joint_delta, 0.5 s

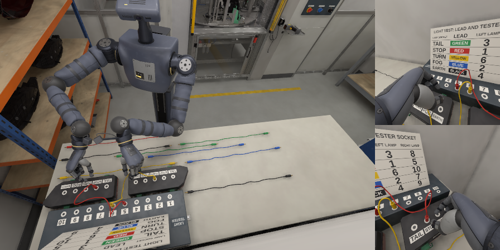R joints 77 30 -88 90 37 -59 108, 674 -60 139, 23 46 -86, 91 -41 2, 6, tips 15 32 124, 16 62 126, 7 44 70, -10 41 63, -22 40 56. L joints 44 4 -36 97 -21 -111 93, 630 128 188, 46 -8 -89, -39 -91 -12, 7, tips 15 -31 124, 15 -63 126, 6 -44 74, -10 -40 66, -21 -39 59. Torso joints 740. Base. Camera 829 400 908, -60 -11 -79, -26 96 6

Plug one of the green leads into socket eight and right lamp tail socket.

R574464468506579334389499t500500500i500500500m499500504r500499503l501500502 L529564488484553530358500t500500500i500500500m500500499r500500500l500500500 B500500500
